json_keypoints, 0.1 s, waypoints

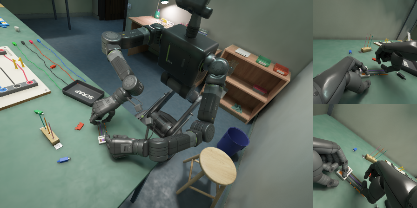R 617 26 33, 17 -8 -98, 96 -24 18, 0, tips 17 37 106, 19 57 108, 6 44 74, -10 41 66, -21 39 60. L 614 103 15, -17 -77 -62, -94 31 -13, 2, tips 15 -31 124, 23 -58 124, 5 -37 71, -9 -35 64, -20 -35 59. Base. Camera 859 400 597, -65 -37 -66, -66 71 24
{"right": {"points": [597.5, 35.4, 150.7, 607.8, 28.7, 30.9, 626.9, 23.9, 34.5], "thumb": [17.2, 36.7, 106.1], "index": [18.9, 57.0, 107.5], "middle": [6.3, 43.6, 74.4], "ring": [-9.5, 40.6, 66.4], "little": [-21.2, 39.2, 59.7]}, "left": {"points": [634.9, 194.9, 88.6, 604.3, 106.0, 13.4, 624.7, 99.3, 16.1], "thumb": [15.5, -30.5, 123.9], "index": [22.7, -57.6, 124.2], "middle": [5.3, -36.7, 70.8], "ring": [-8.9, -34.8, 63.7], "little": [-20.0, -35.2, 59.3]}, "base": [0.0, 0.0, 0.000]}

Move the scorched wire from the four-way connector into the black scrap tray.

{"right": {"points": [585.6, 34.9, 143.9, 598.0, 46.9, 24.8, 616.2, 39.3, 27.6], "thumb": [16.9, 36.9, 106.8], "index": [18.8, 57.2, 107.6], "middle": [6.8, 43.7, 74.1], "ring": [-9.6, 40.6, 66.5], "little": [-20.9, 39.5, 60.1]}, "left": {"points": [636.0, 193.0, 75.8, 602.3, 106.7, -1.4, 623.8, 99.4, 0.8], "thumb": [13.4, -28.6, 123.9], "index": [21.0, -58.6, 124.9], "middle": [5.3, -36.5, 71.1], "ring": [-9.1, -34.7, 63.8], "little": [-19.5, -35.0, 59.6]}, "base": [0.0, -0.1, 0.000]}
